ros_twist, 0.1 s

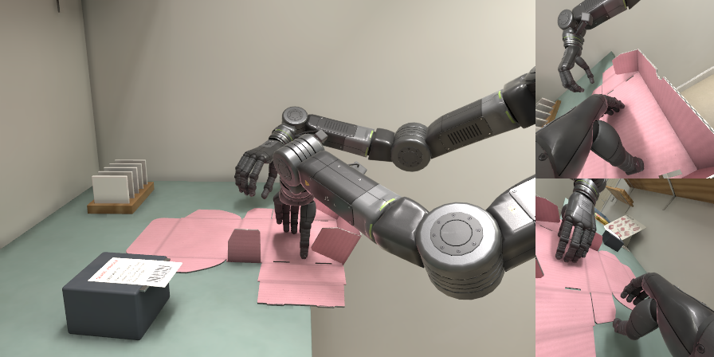R 666 -236 847, 19 32 -93, 46 80 37, 40, tips 15 20 124, 21 74 125, 4 74 125, -12 75 122, -28 77 109. L 542 -34 815, 1 -2 -100, -16 99 -3, 96, tips 15 9 122, 21 -105 124, 4 -107 125, -13 -107 122, -28 -104 103. Base. Camera 472 853 1200, 15 -95 -28, -99 -15 -1

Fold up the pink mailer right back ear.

right_twist: {linear: {x: -0.003, y: 0.005, z: -0.056}, angular: {x: 0.00, y: 0.00, z: 0.00}}
right_gripper: {position: 0.040}
right_thumb: {thumb_x: 0.000, thumb_y: 0.000, thumb_z: 0.000}
right_index: {index_x: 0.000, index_y: 0.000, index_z: 0.000}
right_middle: {middle_x: 0.000, middle_y: 0.000, middle_z: 0.000}
right_ring: {ring_x: 0.000, ring_y: 0.000, ring_z: 0.000}
right_little: {little_x: 0.000, little_y: 0.000, little_z: 0.000}
left_twist: {linear: {x: 0.000, y: 0.000, z: 0.000}, angular: {x: 0.00, y: 0.00, z: 0.00}}
left_gripper: {position: 0.096}
left_thumb: {thumb_x: 0.000, thumb_y: 0.000, thumb_z: 0.000}
left_index: {index_x: 0.000, index_y: 0.000, index_z: 0.000}
left_middle: {middle_x: 0.000, middle_y: 0.000, middle_z: 0.000}
left_ring: {ring_x: 0.000, ring_y: 0.000, ring_z: 0.000}
left_little: {little_x: 0.000, little_y: 0.000, little_z: 0.000}
cmd_vel: {linear: {x: 0.000, y: 0.000}, angular: {z: 0.00}}
